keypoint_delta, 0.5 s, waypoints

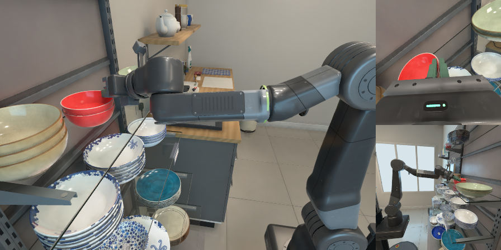R -218 215 541, -77 38 51, 63 31 72, 6. Camera 519, 1 50 87, 100 -2 0

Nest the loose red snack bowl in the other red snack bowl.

R500501500491495489509504509
